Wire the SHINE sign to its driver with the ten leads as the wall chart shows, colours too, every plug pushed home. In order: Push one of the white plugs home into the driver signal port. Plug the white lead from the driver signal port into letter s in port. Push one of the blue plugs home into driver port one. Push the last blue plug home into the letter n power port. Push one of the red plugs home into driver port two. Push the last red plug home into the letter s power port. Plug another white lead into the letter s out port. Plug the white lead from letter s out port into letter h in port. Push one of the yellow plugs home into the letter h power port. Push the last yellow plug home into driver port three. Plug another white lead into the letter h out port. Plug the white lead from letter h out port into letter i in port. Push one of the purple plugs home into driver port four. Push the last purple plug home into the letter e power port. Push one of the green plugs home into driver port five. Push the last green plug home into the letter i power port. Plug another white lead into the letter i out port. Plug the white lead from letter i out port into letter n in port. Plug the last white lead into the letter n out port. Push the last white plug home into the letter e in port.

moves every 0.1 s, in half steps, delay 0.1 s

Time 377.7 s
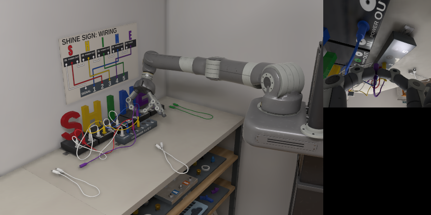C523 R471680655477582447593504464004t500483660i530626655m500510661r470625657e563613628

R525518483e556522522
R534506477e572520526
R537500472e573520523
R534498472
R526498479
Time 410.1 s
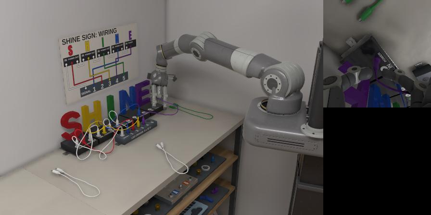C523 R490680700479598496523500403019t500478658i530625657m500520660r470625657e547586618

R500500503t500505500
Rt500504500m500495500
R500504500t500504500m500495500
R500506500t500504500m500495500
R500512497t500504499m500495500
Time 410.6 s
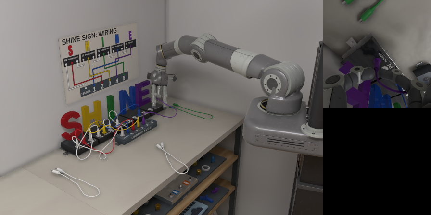C523 R490680700480598495522500403005t500484658i530625657m500512660r470625657e547587619

R500514497t500504499m500495500
R499516499t500499500m500499500
R500522500t500508495i500497502m500486492r500496503
R500528500t500517489i500494505m500473481r500493506
R501528499t500524483i500493506m500465470r500493506
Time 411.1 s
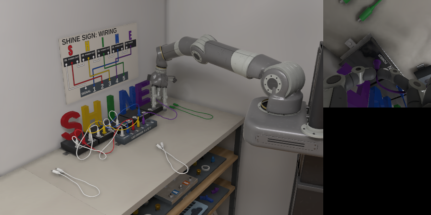C523 R490682700480598496522500403001t500486657i530623658m500510659r470623658e547588619

R500528497t500523484i500492506m500464471r500492506
Ri500492506r500492506
R500522497i500492506r500492506
R500518497i500492505r500492505
Ri500492505r500492505
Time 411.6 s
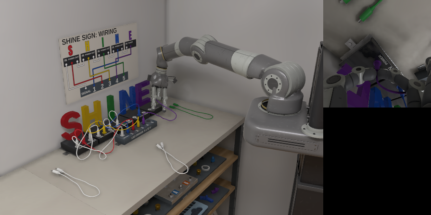C523 R490683700479598496522501403001t500486657i530612667m500511659r470611667e547588619

Ri500492505r500492505
Ri500492505r500492505
Ri500492505r500492504
Ri500495503m500465472
R499516499t500515489i500504498m500474481r500504498
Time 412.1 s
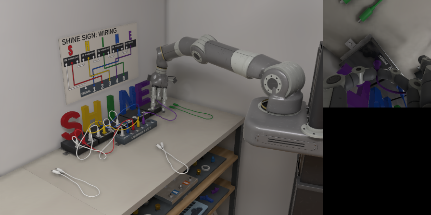C523 R490682700479598496522501403001t500486657i530600675m500511659r470599675e547588619

R499512499t500501497i500517489m500493494r500516490
R500508497t500491501i500519487m500509500r500516490
R499506499t500489502i500515490m500512501r500516489
R500502500t500488503i500513490m500515503r500513490
R503494500t500493502m500507502r500510492
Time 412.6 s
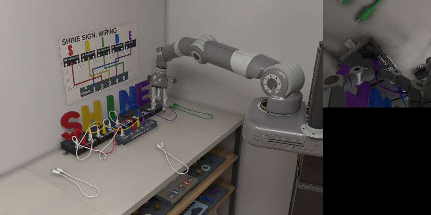C523 R490683700480598495522500403016t500479657i530618662m500518659r470616663e547589619

R507470499t500498500m500502501r500506495
R514442498500498500500m500499500
R534416493500490497500
R556406487499480493500t500501500
R577414478499464487500
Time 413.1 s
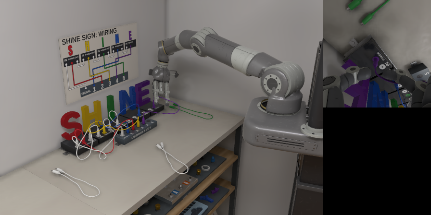C523 R495669699481598495528500404024t500475658i530624657m500522660r470624657e547572615

R595430473501452486500
R603450468501444483500
R611468464504438480500
R614488461507434480500
R615502460509432481500
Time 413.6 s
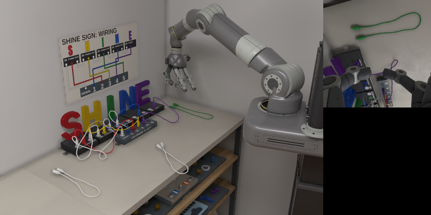C523 R523654691498600494570497429023t500476658i530625657m500522660r470624657e552548606

R615518463511434482500
R612532466512434484500e531440469
R609550468515436487500
R602564472515440489500
R587582480512450492500
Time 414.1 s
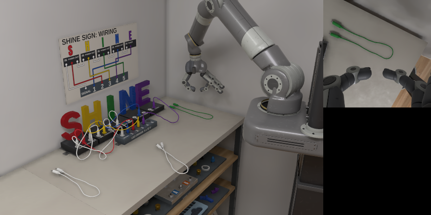C523 R554663682511599510598491482023t500476658i530625657m500522660r470624657e561533599

R567592490509464495500
R541582500506480497500
R517562504
R504532502501500499500
hold
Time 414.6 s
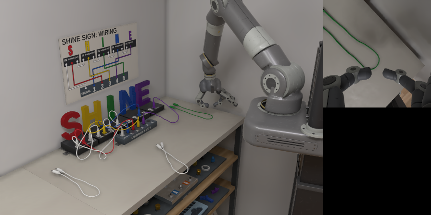C523 R566683681510598518599488505023t500476658i530625657m500522660r470624657e563539607

hold
hold
hold
R499528501
R499552501
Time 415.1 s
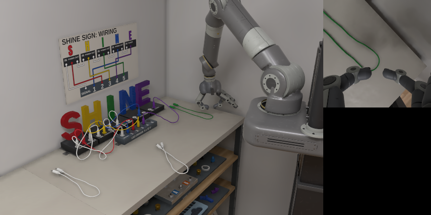C523 R566684682511598518599488505023t500476658i530625657m500522660r470625657e562540608

R500554500
R500540500
R501526499
R500514497
R501506489
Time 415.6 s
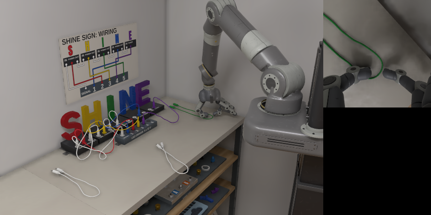C523 R566695682511598518599488505023t500476658i530625657m500522660r470624657e561547612

R501502475
R502500455
R503500441
R504500434500498500500
R503500432
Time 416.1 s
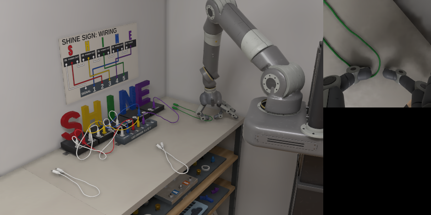C523 R567696671511598518599488505023t500476658i530625657m500522660r470624657e560542608

R502500434
R503502435
R504500434
R503500438
R490496468
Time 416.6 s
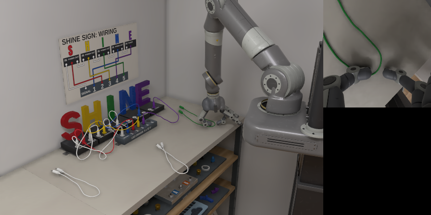C523 R568696654510598519599488506023t500476658i530625657m500522660r470624657e559537602

R480490499
R480472510
R488454508e507470472
R493442507
R492436510
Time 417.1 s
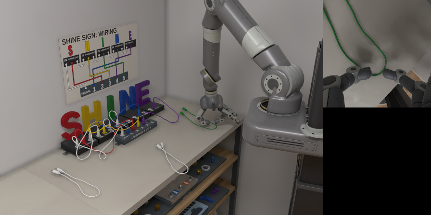C523 R564688651510598518599488506023t500476658i530625657m500522660r470624657e558530594

R478426526511490501500
R460418545524478500500
R446432560540468502500
R436458572551458505500
R440486571551456508500
